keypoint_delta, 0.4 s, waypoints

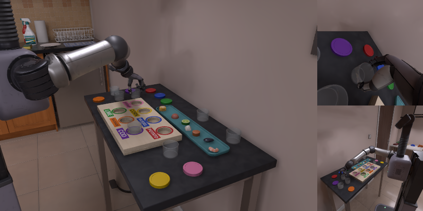R -124 439 1214, 0 100 -1, 81 0 59, 47, tips 13 7 105, 20 69 106, 5 64 106, -9 33 56. Base. Camera 1336, -1 40 92, 100 2 0

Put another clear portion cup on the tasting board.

R502481492515500513485499491t501514498i499493499m500496498r500500496 B501500500
